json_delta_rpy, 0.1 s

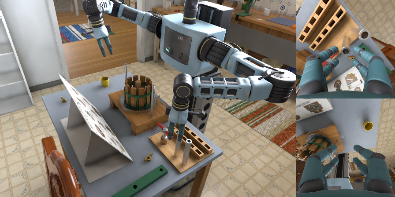R 402 -207 287, -20 7 -98, -26 -97 -2, 38, tips 19 -27 131, 19 27 131, -19 26 131, -19 -26 131. L 366 330 136, 0 0 -100, 71 70 0, 34, tips 19 25 131, 19 -25 131, -19 -25 131, -19 25 131. Base. Camera 807 749 734, -47 -66 -59, -83 56 4

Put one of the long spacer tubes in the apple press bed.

{"right": {"position": {"x": 9.2, "y": -24.7, "z": 0.9}, "rotation": {"roll": -0.5, "pitch": -2.0, "yaw": 0.1}, "grip": 0.33}, "left": {"grip": 0.30}}
